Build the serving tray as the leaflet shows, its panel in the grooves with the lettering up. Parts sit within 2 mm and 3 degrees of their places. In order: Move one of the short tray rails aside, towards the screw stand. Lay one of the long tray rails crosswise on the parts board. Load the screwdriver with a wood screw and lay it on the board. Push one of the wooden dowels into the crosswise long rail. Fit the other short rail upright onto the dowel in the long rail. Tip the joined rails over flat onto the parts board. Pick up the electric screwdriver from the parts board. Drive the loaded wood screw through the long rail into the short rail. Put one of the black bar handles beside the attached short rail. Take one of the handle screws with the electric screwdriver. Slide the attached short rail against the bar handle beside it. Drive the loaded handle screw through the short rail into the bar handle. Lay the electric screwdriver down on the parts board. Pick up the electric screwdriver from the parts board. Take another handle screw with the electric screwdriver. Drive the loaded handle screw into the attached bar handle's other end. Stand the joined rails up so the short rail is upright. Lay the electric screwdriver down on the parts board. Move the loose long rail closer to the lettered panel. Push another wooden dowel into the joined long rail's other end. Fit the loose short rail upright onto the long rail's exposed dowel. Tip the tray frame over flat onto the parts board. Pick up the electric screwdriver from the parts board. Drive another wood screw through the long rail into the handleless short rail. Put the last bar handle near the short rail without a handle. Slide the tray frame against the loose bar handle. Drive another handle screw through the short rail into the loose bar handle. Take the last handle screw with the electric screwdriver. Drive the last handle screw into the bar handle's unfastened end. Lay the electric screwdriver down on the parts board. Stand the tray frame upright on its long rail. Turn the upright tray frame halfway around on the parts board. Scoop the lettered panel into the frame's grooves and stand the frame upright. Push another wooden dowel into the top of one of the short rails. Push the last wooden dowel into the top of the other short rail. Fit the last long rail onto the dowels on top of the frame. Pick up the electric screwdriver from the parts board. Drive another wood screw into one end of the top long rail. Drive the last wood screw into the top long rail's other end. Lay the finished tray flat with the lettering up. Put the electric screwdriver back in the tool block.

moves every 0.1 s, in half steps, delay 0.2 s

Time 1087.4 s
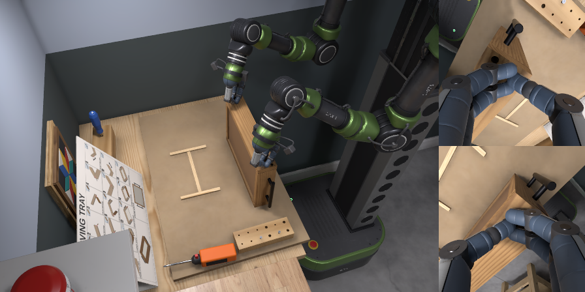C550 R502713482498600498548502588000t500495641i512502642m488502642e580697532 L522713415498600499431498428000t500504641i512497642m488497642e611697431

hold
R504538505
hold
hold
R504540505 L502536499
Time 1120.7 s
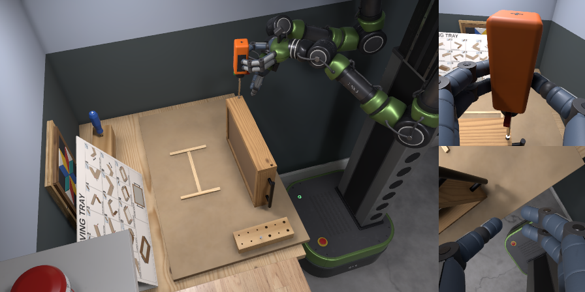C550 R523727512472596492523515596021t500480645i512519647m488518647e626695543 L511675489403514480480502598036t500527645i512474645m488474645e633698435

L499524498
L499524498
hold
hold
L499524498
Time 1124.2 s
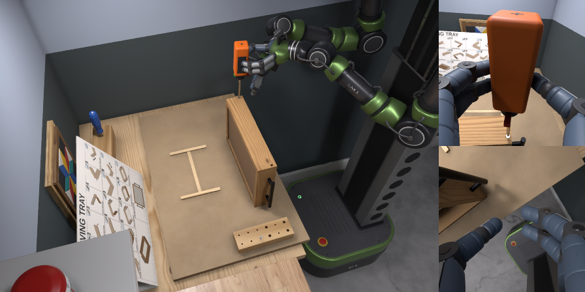C550 R523727512472596492523515596021t500480645i512519647m488518647e626695543 L511677489403514479480502598036t500527645i512474645m488474645e634698435

hold
L500524500
L500526500
hold
hold
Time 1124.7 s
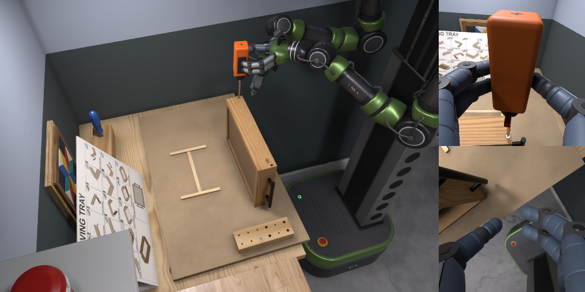C550 R523727512472596492523515596021t500480645i512519647m488518647e626695543 L511677489403514479479502598035t500527645i512474645m488474645e634698435

hold
hold
hold
hold
hold
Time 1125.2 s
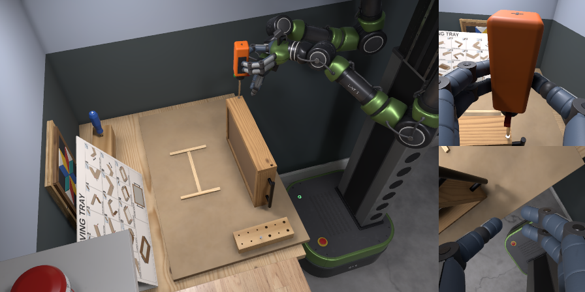C550 R523727512472596492523515596021t500480645i512519647m488518647e626695543 L511677489403514479479502598035t500527645i512474645m488474645e634698435

hold
hold
hold
hold
hold
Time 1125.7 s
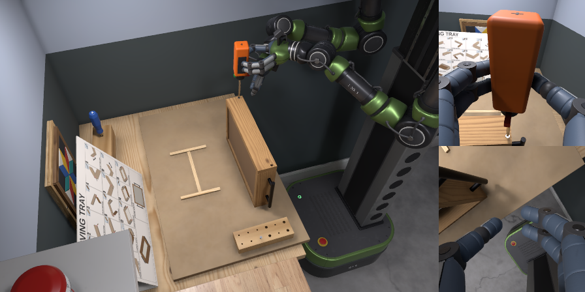C550 R523727512472596492523515596021t500480645i512519647m488518647e626695543 L511678489403514479480502598035t500527645i512474645m488474645e634698435

hold
L499526498
hold
hold
hold
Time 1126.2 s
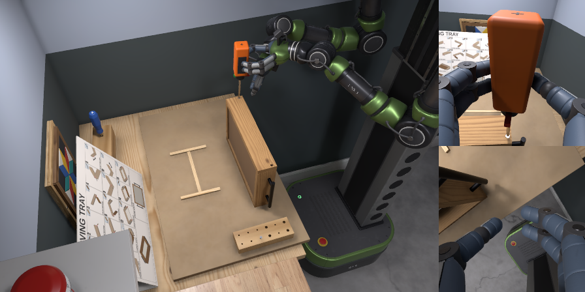C550 R523727512472596492523515596021t500480645i512519647m488518647e626695543 L511678489403514479479502598035t500527645i512474645m488475645e634698435

hold
hold
hold
hold
hold
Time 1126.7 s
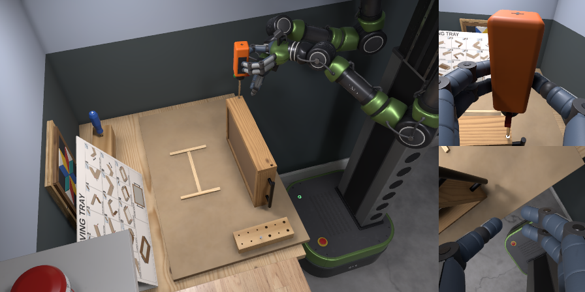C550 R523727512472596492523515596021t500480645i512519647m488518647e626695543 L511678489403514479479502598035t500527645i512474645m488475645e634698435

hold
hold
L498524501
hold
L500526500
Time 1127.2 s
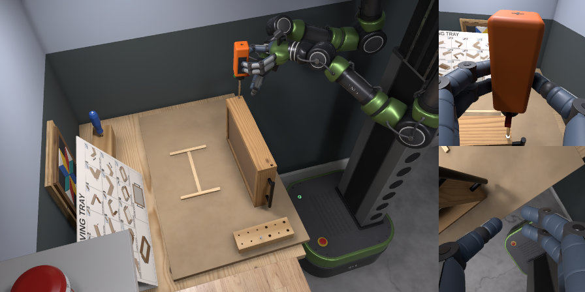C550 R523727512472596492523515596021t500480645i512519647m488518647e626695543 L511678489403514479479502598035t500527645i512475645m488475644e634698435

hold
hold
hold
hold
hold
